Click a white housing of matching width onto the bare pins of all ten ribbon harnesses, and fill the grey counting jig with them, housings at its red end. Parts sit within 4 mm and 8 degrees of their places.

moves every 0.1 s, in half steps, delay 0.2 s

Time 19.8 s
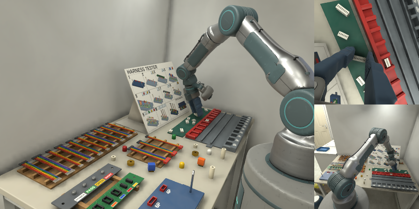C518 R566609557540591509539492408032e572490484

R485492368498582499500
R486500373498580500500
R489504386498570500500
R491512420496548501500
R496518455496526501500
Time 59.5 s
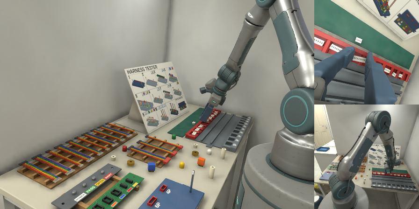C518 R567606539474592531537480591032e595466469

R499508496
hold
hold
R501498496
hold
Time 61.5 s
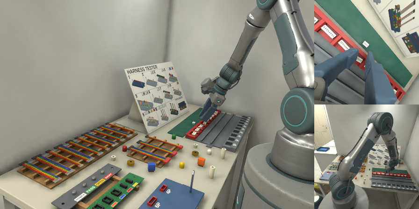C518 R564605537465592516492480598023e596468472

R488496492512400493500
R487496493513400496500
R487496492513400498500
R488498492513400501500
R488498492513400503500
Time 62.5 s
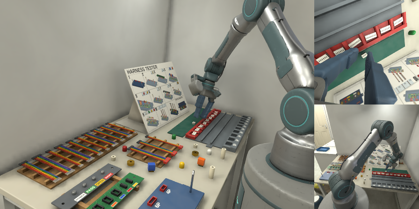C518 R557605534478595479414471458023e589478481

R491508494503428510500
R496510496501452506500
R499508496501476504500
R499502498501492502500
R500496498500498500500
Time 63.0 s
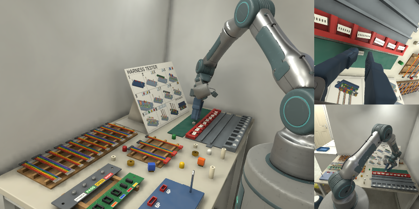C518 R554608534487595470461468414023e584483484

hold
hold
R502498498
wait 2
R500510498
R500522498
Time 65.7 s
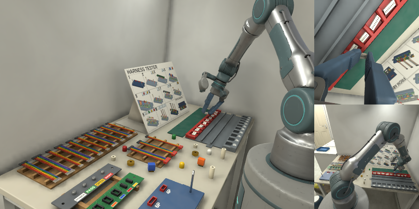C518 R571605555468595504406467514016e599479484

R543498551502594500500
R539498548501586497500
R536498543501578497500
R533500538501572499500
R531498535501568498500
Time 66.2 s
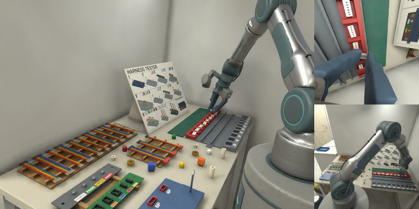C518 R583605570482595527450468580015e601478483

R528498534501566498500
R530498536501566498500
R532502537503568499500
R534502539502570498500
R532504536502568498500
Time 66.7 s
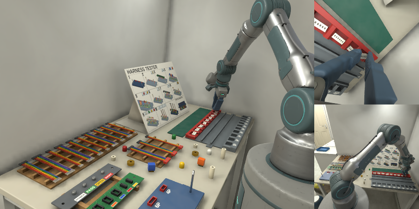C518 R591605580502595532506468595015e599482486

R522510525502548500500
R513514512502526500500
R507510502502512499500
R501502498
hold
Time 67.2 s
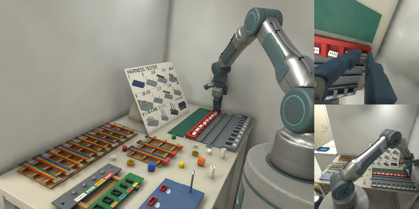C518 R597609587516594529545467583015e597490492

hold
hold
R501500496
R501502496500500500510
R499500496500500500506
hold
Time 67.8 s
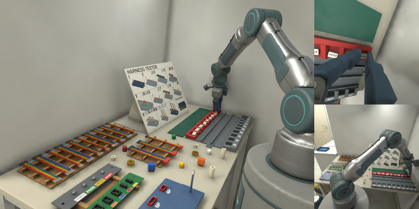C518 R597609587516594529546467583015e597491492

hold
R499498496
R496484493500494500500
R486470482498482501500
R462466457496456501500
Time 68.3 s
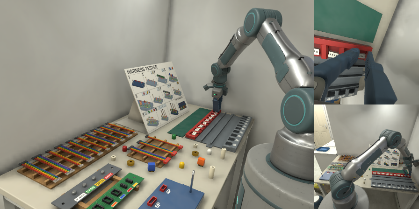C518 R596609587516594529545467583021e596491492

R438472432493432504506
R421482414490420504500
R415488406490418500500
R411492401490422499500
R409492399490426499500
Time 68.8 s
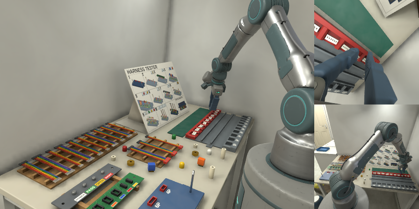C518 R582603571500596528497472596027e595479484

R409492400490432498500
R409494401490436497500
R408494402492438497500
R408496401491442498500
R409496404492444497500
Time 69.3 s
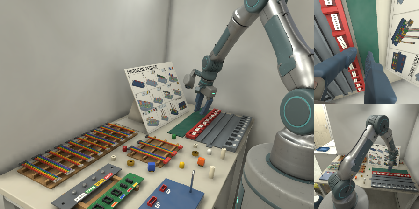C518 R557602546489598517439480576027e587471473

R409496403495444496500
R407496404495444496500
R406496405496446495500
R406496409496446495500
R406496409497446495500
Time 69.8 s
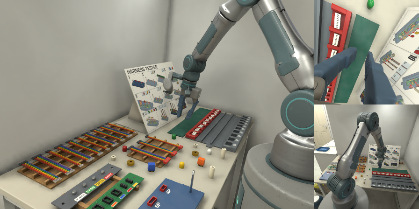C518 R533601521488599506408486536027e576467463

R405498412497446494500
R402498414500446494500
R400498417500444494500
R397500421501440494500
R392502431501434494500
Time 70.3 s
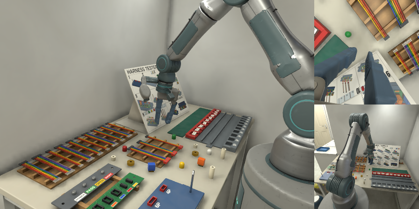C518 R507601498493600500401493487027e562469453

R388502445502428494500
R392508479503420493500
R403516513506416494500
R437524532505436497500
R473526536503462500500
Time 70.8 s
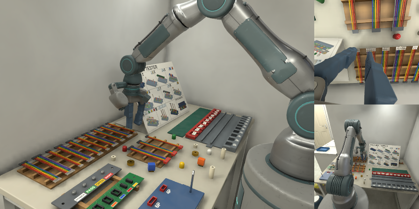C518 R478603486501600501431501428027e544479447

R495516525501484502500
R502504511501496502500
hold
R502498499
R500498500500500500500
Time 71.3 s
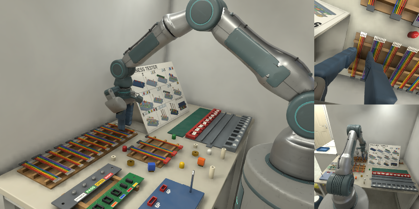C518 R471608492502600503452503412027e537488450

hold
hold
hold
R507500505
R512506509
R510512506
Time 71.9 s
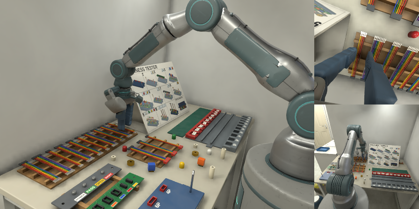C518 R471608492502600503452503412027e537488450

R504514500
R502516499
R502516499
R502512499
R502504499500500500489
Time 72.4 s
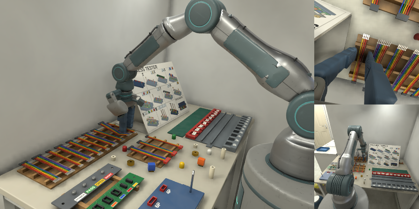C518 R473612494502600503452503413027e537490451

hold
R502498499
hold
R501498497500500500492
hold
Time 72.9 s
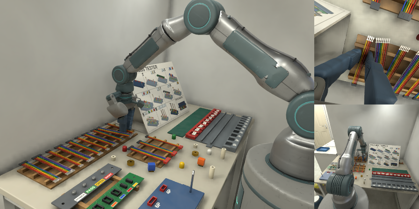C518 R473613494502600503452503413016e536491452

hold
hold
R502494499
R502478499
R504458495501502502500
R520444470501510502500
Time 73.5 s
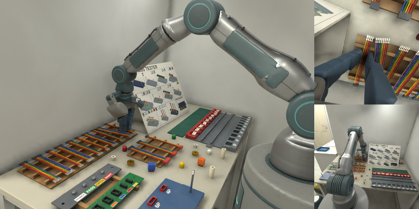C518 R473613493502600503452503412013e536491452

R538440443501520502500
R559450421501530502500
R577466414501542502500
R591480421502554503500
R603484437501562504500
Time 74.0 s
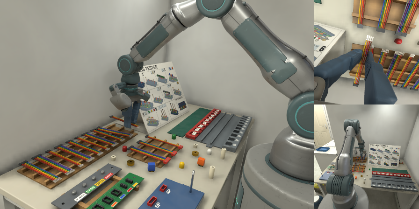C518 R480601483500600504440503420013e544476444

R614486472503574505500
R619488506505582503500
R617492539505582503500
R608496563506576502500
R599498580506572501500
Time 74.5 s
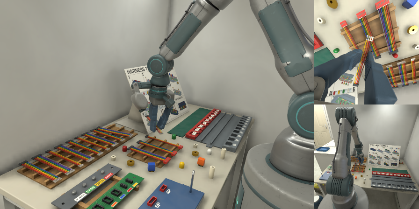C518 R508597471499600507405501470013e562460435

R594498590508570498500
R589498595508568497500
R586498596508566498500
R583498599509562496500
R585498600509560495500
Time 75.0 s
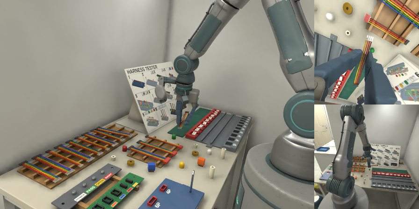C518 R534597491504599511407500536013e573458443

R583500601507560495500
R585500599506560495500
R584500597505558494500
R586500596508558493500
R586502594507560492500
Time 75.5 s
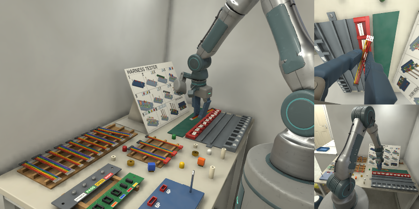C518 R556597517513599511441499581013e580462456

R587502594505560494500
R591504592504562493500
R593504588504562493500
R594506583503562492500
R593510580502562492500
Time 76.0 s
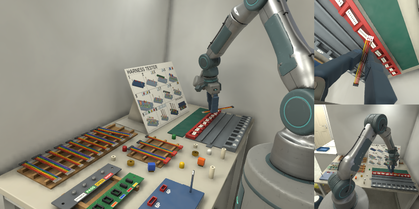C518 R579598542522597504493498600013e587471473

R588520569503556491500
R573532554502544493500
R544538530501524497500
R516538510502508499500
R500522500
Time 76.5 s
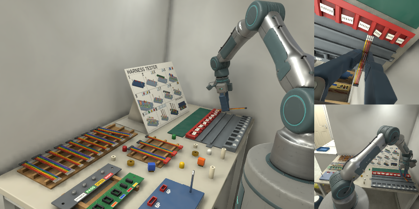C518 R602603561526596491544496590013e596486489

R499506498
R501500497500500500500
hold
hold
hold
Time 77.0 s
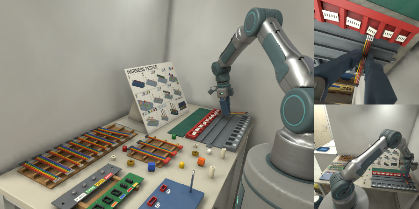C518 R604609562527596491547496588013e597490492

R500500496497500504500
R502504495497500506500
R501504497
R496500500499500503500
R491496500
